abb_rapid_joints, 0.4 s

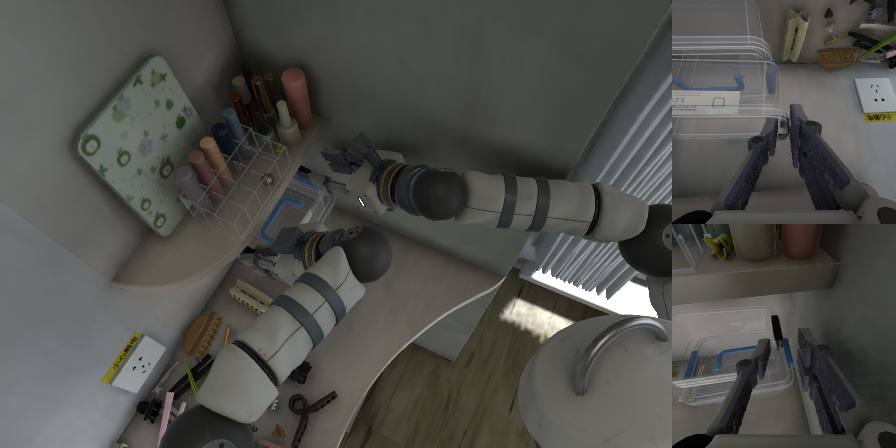R joints 137 3 82 68 72 42 46, 637 135 960, 71 49 -50, 57 -82 0, 31. L joints 158 32 60 102 75 96 -74, 535 278 936, 49 59 -64, -74 67 6, 13. Torso joints 339. Camera 189 204 1623, 47 -7 -88, -30 -95 -8
T_ROB_R: MoveAbsJ [137.4,2.9,82.2,67.6,71.9,42.1,46.4], vmax, fine, tool0;
T_ROB_R: g_MoveTo 31.2;
T_ROB_L: MoveAbsJ [158.4,32.0,59.7,102.3,75.0,96.2,-73.9], vmax, fine, tool0;
T_ROB_L: g_MoveTo 13.0;
Set_torso [339.1];

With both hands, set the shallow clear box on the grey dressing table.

T_ROB_R: MoveAbsJ [137.3,2.9,82.3,67.4,72.0,42.0,46.3], vmax, fine, tool0;
T_ROB_L: MoveAbsJ [158.3,31.9,59.5,101.9,75.1,96.2,-74.5], vmax, fine, tool0;
T_ROB_L: g_MoveTo 9.2;
